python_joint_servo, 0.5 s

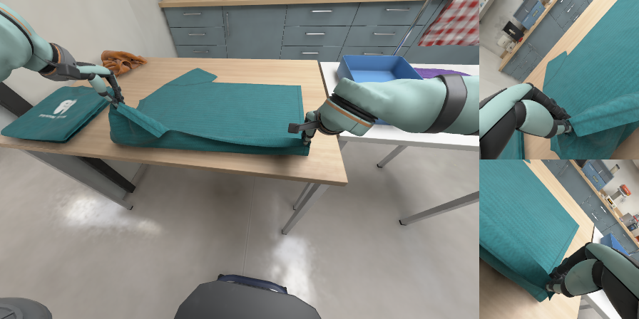R joints 114 61 -89 116 -142 85 -116, 565 -102 69, 0 0 -100, 100 0 0, 0, tips 14 32 105, 18 43 106, 7 44 105. L joints 49 90 -6 104 109 -95 57, 557 406 164, -1 0 -100, -100 0 1, 0, tips 13 -32 105, 19 -42 106, 5 -41 106. Torso joints 116. Base. Head 9 36. Camera 237 15 406, 57 13 -81, 16 -99 -5
right.servo_j([1.998, 1.064, -1.562, 2.032, -2.484, 1.491, -2.027])
right.gripper.move(0.000)
right.move_thumb(0.014, 0.032, 0.105)
right.move_index(0.018, 0.043, 0.106)
right.move_middle(0.007, 0.044, 0.105)
left.servo_j([0.860, 1.577, -0.110, 1.814, 1.903, -1.667, 0.988])
left.gripper.move(0.000)
left.move_thumb(0.013, -0.032, 0.105)
left.move_index(0.019, -0.042, 0.106)
left.move_middle(0.005, -0.041, 0.106)
torso.move(0.116)
base.move(0.000, 0.000, 0.000)
head.move(0.165, 0.636)

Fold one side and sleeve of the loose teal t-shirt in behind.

right.servo_j([1.983, 1.036, -1.560, 1.934, -2.459, 1.447, -2.076])
right.move_thumb(0.016, 0.067, 0.088)
right.move_index(0.015, 0.021, 0.094)
right.move_middle(0.005, 0.033, 0.100)
left.servo_j([1.131, 1.355, -0.305, 1.574, 1.759, -1.730, 0.905])
left.move_thumb(0.017, -0.067, 0.087)
left.move_index(0.014, -0.020, 0.093)
left.move_middle(0.004, -0.031, 0.099)
